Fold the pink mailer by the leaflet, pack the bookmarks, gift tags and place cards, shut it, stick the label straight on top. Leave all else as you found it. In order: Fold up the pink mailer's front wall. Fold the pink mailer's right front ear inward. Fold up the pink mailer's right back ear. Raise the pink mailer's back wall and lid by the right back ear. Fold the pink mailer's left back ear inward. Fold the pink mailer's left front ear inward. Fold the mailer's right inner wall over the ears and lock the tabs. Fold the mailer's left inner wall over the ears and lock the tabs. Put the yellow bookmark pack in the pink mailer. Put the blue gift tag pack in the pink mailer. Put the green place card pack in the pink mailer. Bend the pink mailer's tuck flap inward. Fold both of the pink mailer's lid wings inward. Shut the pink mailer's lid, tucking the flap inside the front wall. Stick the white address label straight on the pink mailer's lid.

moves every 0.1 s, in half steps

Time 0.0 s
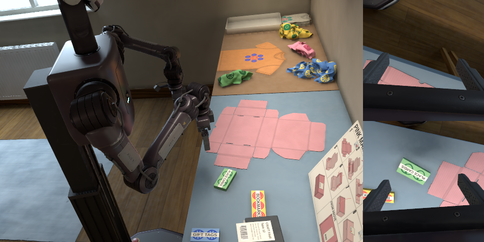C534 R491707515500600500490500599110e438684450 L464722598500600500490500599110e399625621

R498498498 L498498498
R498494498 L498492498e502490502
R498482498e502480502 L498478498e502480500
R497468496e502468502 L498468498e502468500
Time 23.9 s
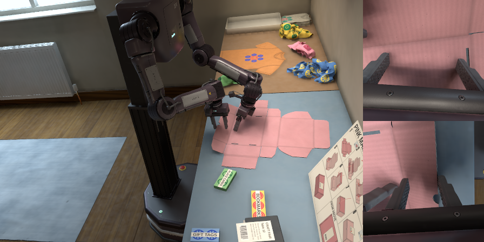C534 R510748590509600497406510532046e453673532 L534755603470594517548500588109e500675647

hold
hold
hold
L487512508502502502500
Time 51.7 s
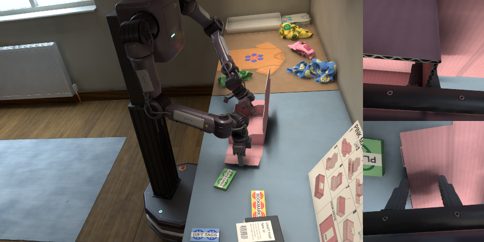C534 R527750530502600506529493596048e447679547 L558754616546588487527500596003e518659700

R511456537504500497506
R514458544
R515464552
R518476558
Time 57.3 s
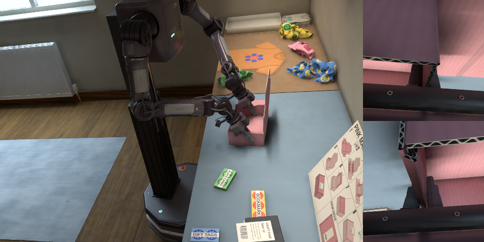C534 R544749558552584484528500596010e432678545 L558754616547587486527500596003e518660699

hold
hold
hold
hold
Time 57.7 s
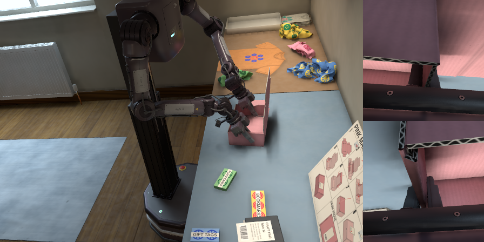C534 R544749558552584484528500596010e432678545 L558754616547587486527500596003e518660699

hold
R503514504
R503522504
R501528504
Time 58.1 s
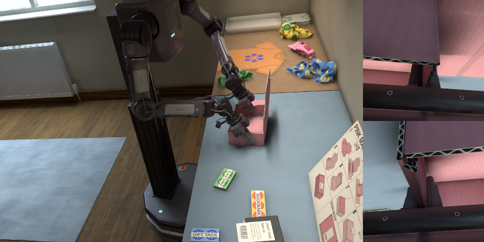C534 R544751558553583484528500596010e433678546 L558754616547587486527500596003e518660699

R501530504
R501532504
R501534504
R501536504
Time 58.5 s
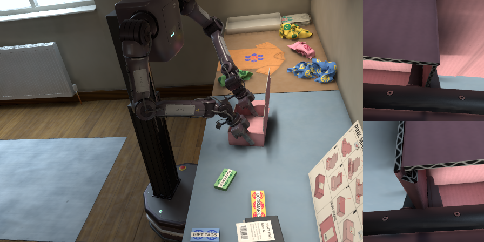C534 R544752558552584484529500596011e433678547 L558754616547587486527500596003e518660699

R503538504
hold
hold
R502526502
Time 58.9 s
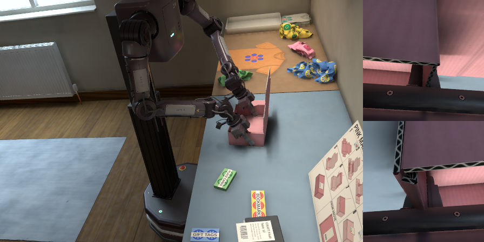C534 R544753558551585485529500596010e434678547 L558754616547587486527501596003e518660699

R502518502
hold
R503516504
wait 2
R502524502
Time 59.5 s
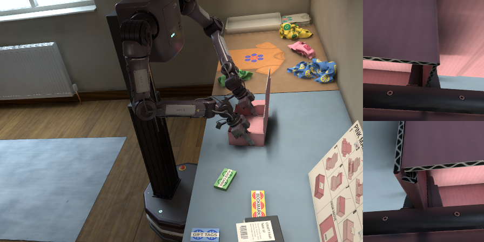C534 R544753558551585485529500596010e433679547 L558754616547587486527500596003e518660699

R502530502
R502536500
R502540500
R502542500
R502544500
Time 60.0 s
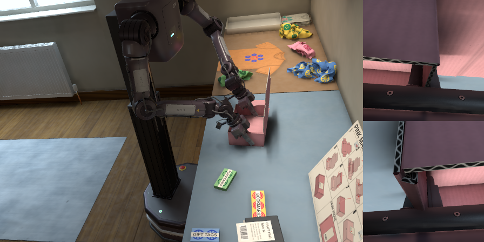C534 R544753558551585485529500596010e434678547 L558754616547587486527501596003e518660699

R502546500
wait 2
R502526500499498494496
R502510500
R504500499
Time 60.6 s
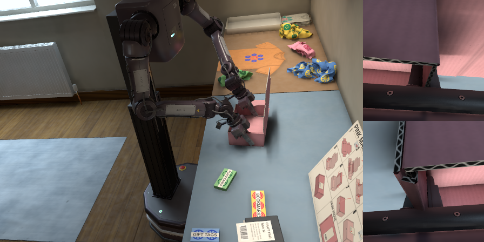C534 R544753558550585485529500596011e433679547 L558754616547587486527501596003e518660699

R504492501
hold
hold
R502502502
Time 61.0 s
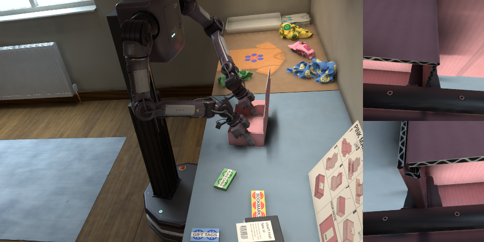C534 R544752558551585485528500596009e433678546 L558754616547587486527500596003e518660700

R502508502
R502518502
R502526502
R502534502
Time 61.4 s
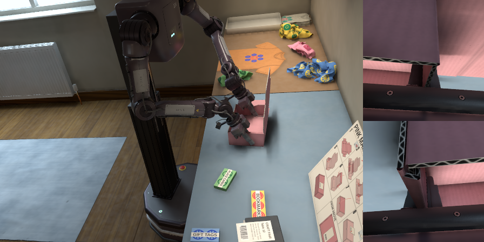C534 R544752558552584485528500596009e433678547 L558754616547587486527500596003e518660699

R502540502
R500542500500500498504
R500542500
hold
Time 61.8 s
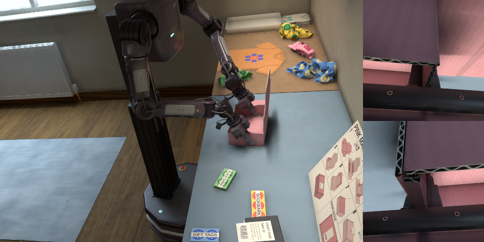C534 R544753558552584484529500596009e434678547 L558754616547587486527501596003e518660699

hold
hold
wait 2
R502530500 L491522505503502504540
R502520500 L491516505503502504540
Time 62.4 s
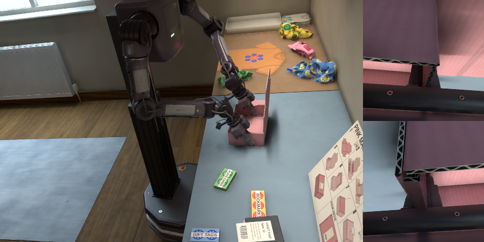C534 R544753558551584485529500596009e433679547 L558754616547587486527500596003e518660699

R502518500 L491510505501500504540
L491506507501500504540
L493502505501500504539
L499494504502500502500
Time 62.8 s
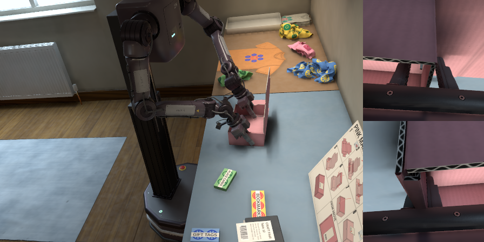C534 R544753558551585485528500596009e433679547 L557754617546588487527500596043e518660700

L502468502503500510500
L504442497505500520500e493498507
L508430499507502523500
L508430501507502523500
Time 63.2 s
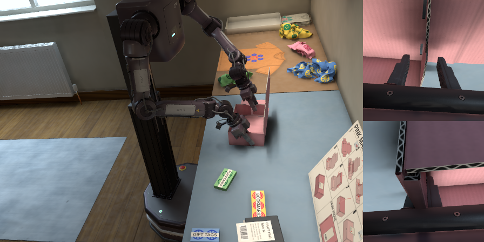C534 R544753558551585485528500596009e433678547 L558742617534594490528500596044e516660701

L508436513507500525500e482532468
L508458547506500529500
L509482582502502532500
L508502600500502532500
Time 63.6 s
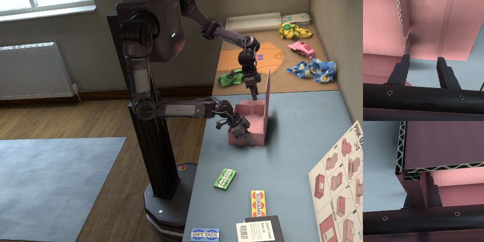C534 R544753558551585485528500596009e433678547 L560734629513599492529504596044e514662699

L506518604500500530500e519456548
L509542594499500522500e518458544
L515562577500500514500e504478526
L509572553
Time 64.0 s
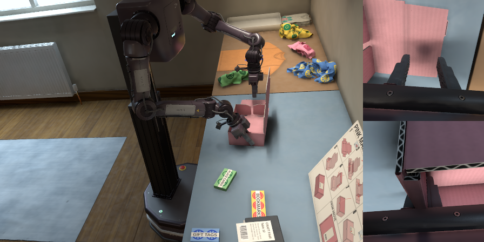C534 R544753558551585485528500596009e433678547 L563745649498600491528509595044e516655707

L509564533
L502536516
L501510504
hold
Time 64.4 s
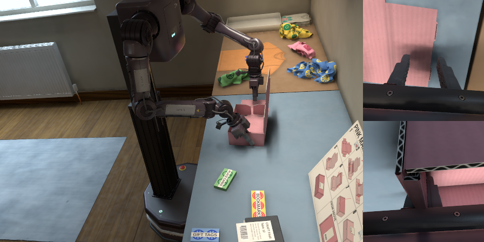C534 R544753558551585485528500596009e433678547 L563751652498600491528509595044e515656707

hold
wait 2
L499498496
L499498494
L499500496
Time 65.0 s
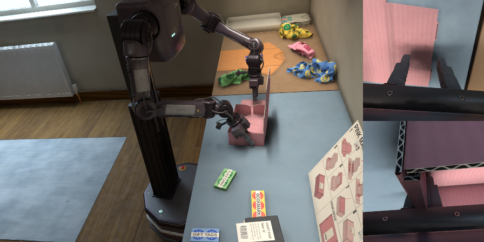C534 R544753558551585485528500596009e433678547 L563751652498600491528509596044e515656707

hold
hold
L498502498
L496514499
L496524499
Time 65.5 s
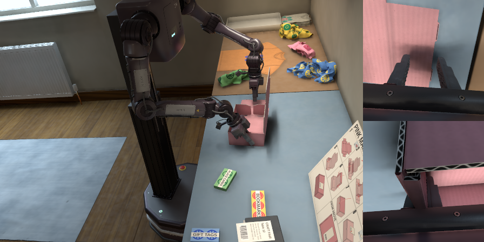C534 R544753558551585485528500596009e433678547 L563753652498600491528509596044e515657707

L496524499
L497520496
L494510485
L492506473
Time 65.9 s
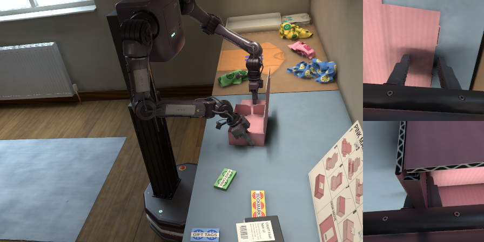C534 R544753558551585485528500596009e433678547 L563756651499600493528508596046e515658705

L490498471
L493490479
L493474481
L493462477
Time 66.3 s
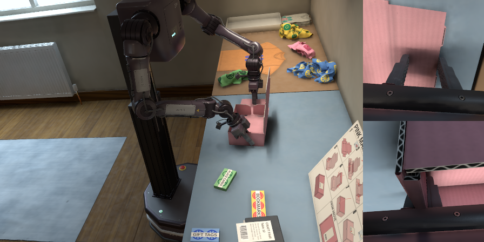C534 R544753558551585485528500596009e433678547 L562753649499600493528507596047e515658705

L490454469
L489452461
L485458452
L482466444
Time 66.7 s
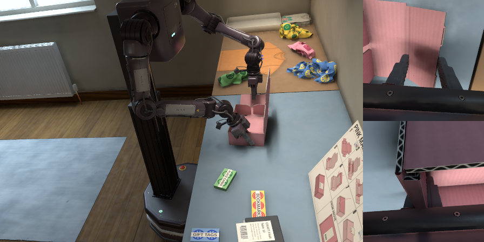C534 R544753558551585485528500596009e433678547 L561743645499600494528506596047e516657705

L479478438494500501500
L479492438494500497500
L482506444491502493500
L487514461491500491500
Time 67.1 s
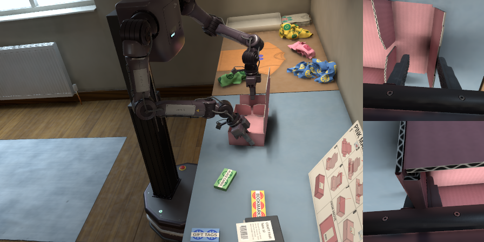C534 R544753558551585485528500596009e433678547 L558738634503600492528507596044e517659701

L505514507490498485500
L526512555489498479503
R500518498 L540510583488498473500
L544504589488498471500
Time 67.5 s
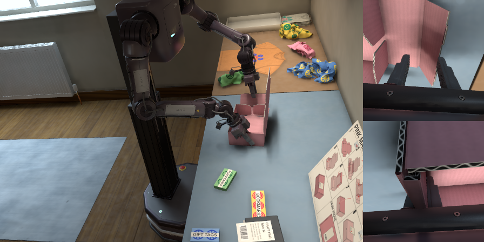C534 R544753558551585485528500596009e433679547 L562739643518598487528508596044e510653714

L544502589488498471500
L541512579488498471500e476434560
L531540550488496471500
L518566514486496474500
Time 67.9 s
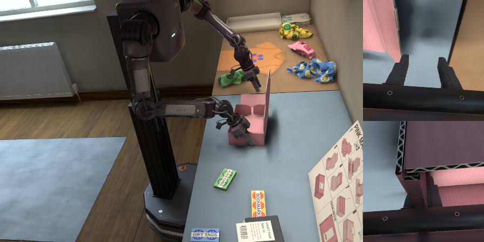C534 R544753558551585485528500596009e433679547 L570743659538590479528510596047e504642727

L498556472486498484500
L486528441485498494500
L480510430488500502500
L478504428488500504500
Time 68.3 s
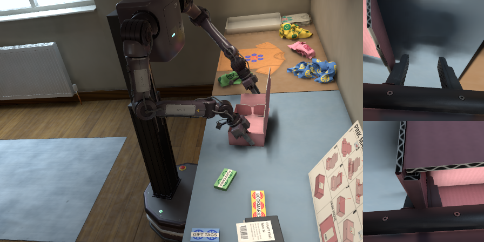C534 R544753558551585485529500596009e433679547 L569751650544585470528518594047e500650722

L484476444482500504500
L484456456477500507500
L485448450471500510500
L481452438469500510500
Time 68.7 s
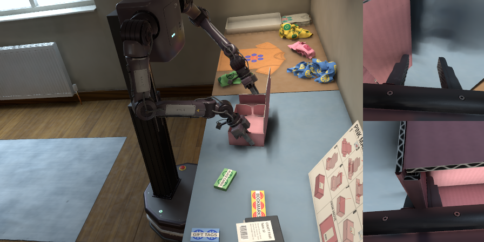C534 R544753558551585484529500596009e433679547 L566744640540581457526535590046e500649723

L478460426469500508500
L477468420473500508500
L481478422482500504500e501524480
L486484427492500499500
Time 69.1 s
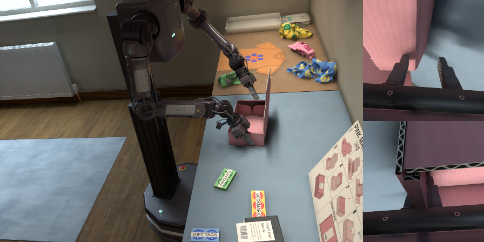C534 R544753558551585485529500596009e433679547 L561736624536573442524553582047e499652721

L490490441
L492498457
L496502474
L498504486502500500500
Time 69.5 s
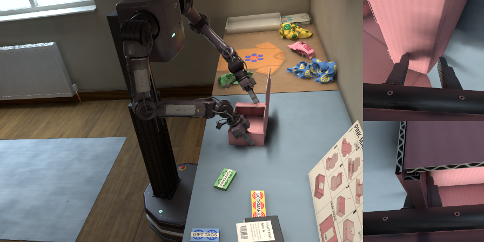C534 R544753558551585485529500596009e433679547 L560735614537572442524553581047e499657716

L500506498508500497500
L501510504515500494500
L501516506525498491500
L501522506531498490493
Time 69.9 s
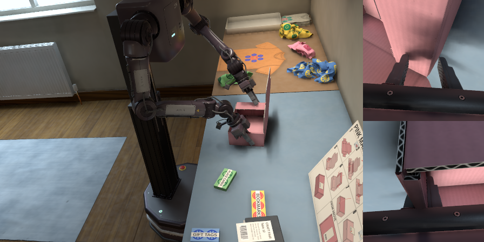C534 R544753558551585485529500596009e433679547 L560737614541576450526543587047e499659714

L500526502535498489500
L500528500537500487500
L500528500537500487500
L501528504535498489500
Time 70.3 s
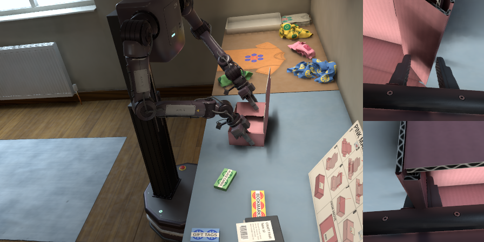C534 R544753558551585485529500596009e433679547 L560743614548583471528517595041e501664707

L503530508527500492500
L503530506519500493468
L503528506511500494500
L506526511e509500491
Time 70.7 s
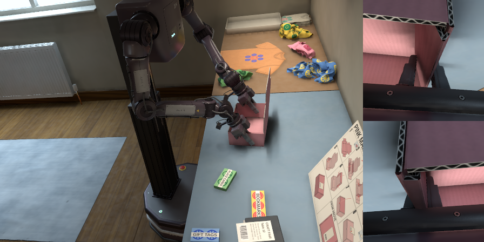C534 R544753558551585485529500596009e433679547 L560748615553583484528501596018e503666702

L505522509e505500495
L505516503e501502496
L504512501
hold
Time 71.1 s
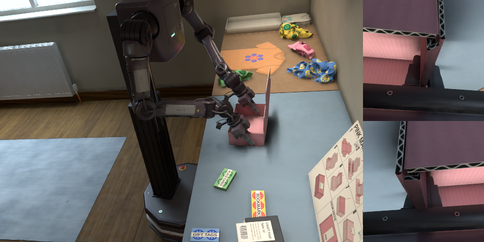C534 R544753558551585485528500596009e433678547 L560749616553583484528500596010e504666701

L504508501
L504508501500500502496
L504506501500500502508
hold
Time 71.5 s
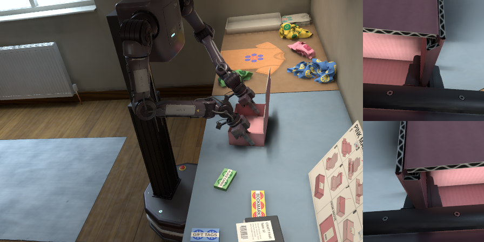C534 R544753558551585485528500596009e433678547 L561750616553584484528500596009e504666701

hold
L502512500500500500505
L500520498
L500526498
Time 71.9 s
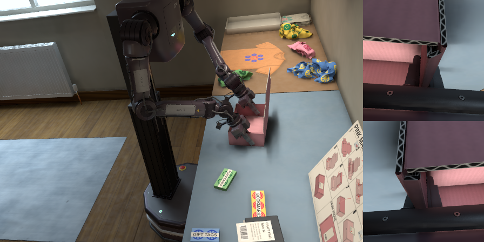C534 R544753558551585485528500596009e433678547 L561751616553583485528499596010e504667700

L498528498498500502500
L500534498
L500540498
L500542498
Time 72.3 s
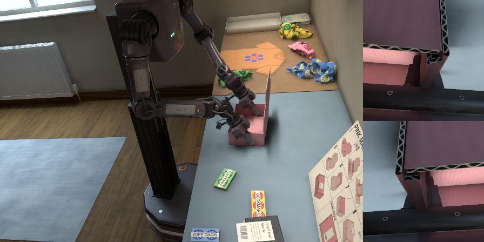C534 R544753558551585485528500596009e434678547 L561752616552584486527500596010e504667699

L500542500
R500510500 L500542500
R500502500499498496500
R502500500 L502524500
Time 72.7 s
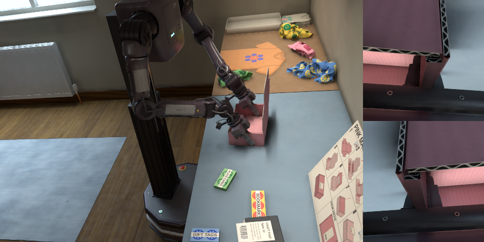C534 R544753558551585485528500596009e433678547 L560753616551585486528500596010e503668699

L502508500
R502500500 L502504498
hold
hold
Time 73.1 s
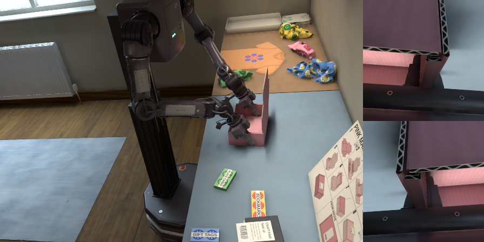C534 R544753558551585485528500596009e433679547 L560753616550585486528499596009e503668700

R498498482 L497502480
R497498462499496496500 L491500461497498494500
R494498444499494496500 L484500444497496494500
R491498433500494498500 L481502434497494494500e513516448
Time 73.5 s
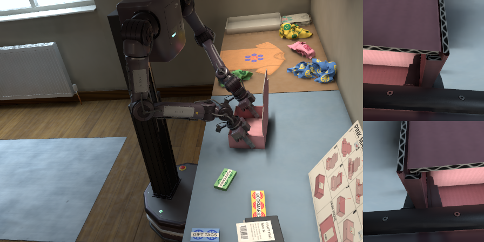C534 R543752551552584486526500597009e430678544 L559752609551585486526500597009e504670694

R488500425500494498500 L476502427497494496500e514518440
R487500423500494498500e487488467 L476502425497494496500e509518432
R488500425500494498500 L478502426497494496500e507514430
R490502431 L481504432
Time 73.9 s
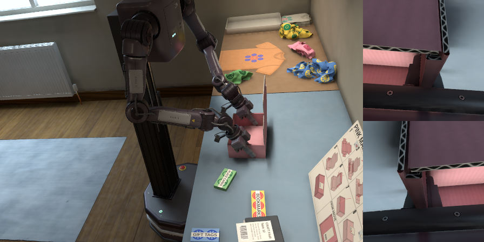C534 R541752534553584488522500598009e427675538 L554752593552584489522500598009e506674681

R492502443500496500500 L484504444497496496500
R494502456500496498500 L486502457497496496500
R497500476 L493502477
hold
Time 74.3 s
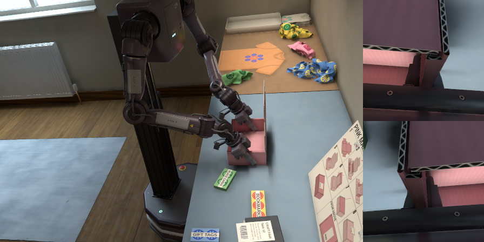C534 R540752525553584490519500598009e426674534 L551752584552585490519500598009e505675671

hold
hold
L498500502500500500500
hold
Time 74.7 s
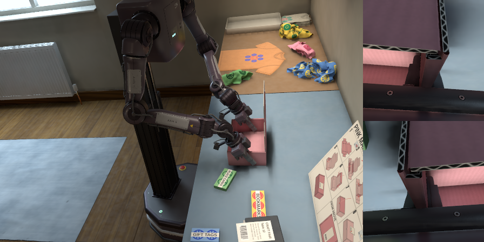C534 R540752525553584490519500598009e426674534 L551752584552585490519500598009e505675671

hold
hold
R500502500500500498517 L500498500500500498517
hold
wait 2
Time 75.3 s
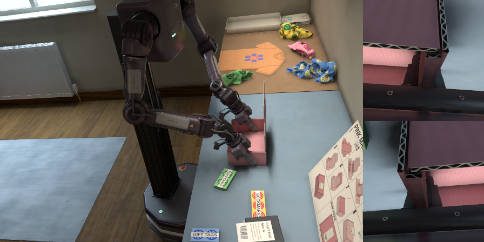C534 R540752525553584490519500598009e426674534 L551752584552585490519500598020e505675671

hold
hold
R496490503500498498506 L498488502498500498506
R489464506498494500500 L490460503497500496500
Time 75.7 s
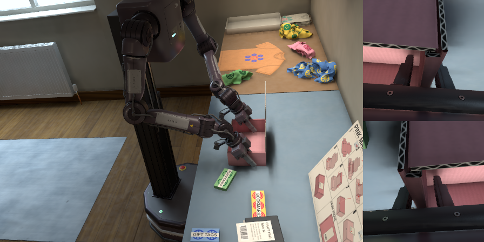C534 R540752525553584490519500598032e426674534 L551751584552585489520500598032e506675672

R481434507498490502512 L481428507500500498510
R473406508498486502500 L476400515500500502500
R465402507497476505506 L481402539501500506505
R451430499493460511500 L503440582503500510500
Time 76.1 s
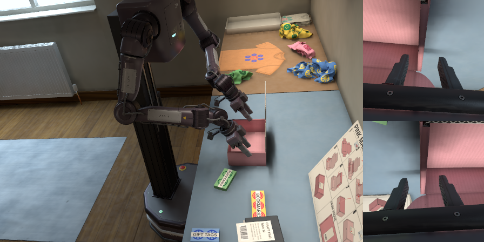C534 R534734526552585495507502600050e418670530 L547732588551585489520501598047e510672681

R446460487490448514503 L522478614504500512505
R455484478492446513500 L529496621502500514500
R463496469492446515504 L528502617502500512505e392500563
R470502458492446515500 L530504615504500512500e396498538
